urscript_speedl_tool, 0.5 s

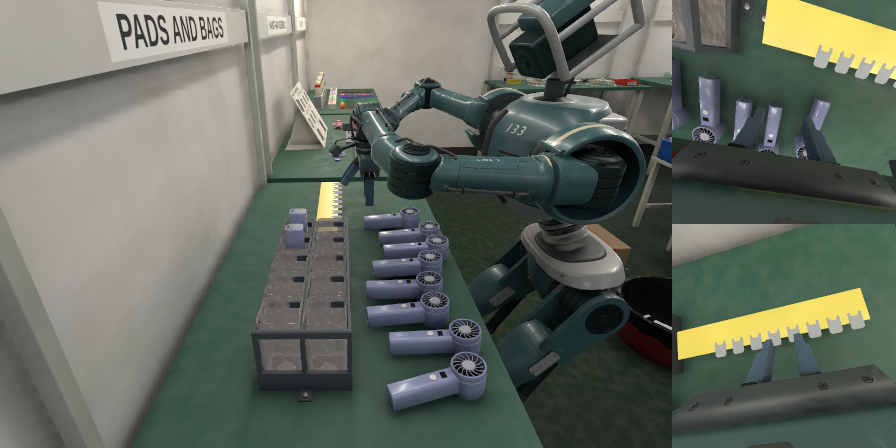R 19 426 1147, -57 82 1, 2 0 100, 28. L 77 410 971, 2 100 -1, 1 1 100, 52. Base. Camera 1351, -1 45 89, 100 2 0

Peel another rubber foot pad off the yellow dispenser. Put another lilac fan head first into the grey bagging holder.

speedl(in_tool([0.009, 0.206, 0.055, -0.01, -0.41, 0.00]), a=5) # right
rq_move(189) # right
speedl(in_tool([-0.013, 0.146, 0.076, 0.00, -0.19, -0.02]), a=5) # left
rq_move(135) # left
set_base([0.000, 0.000, 0.000])
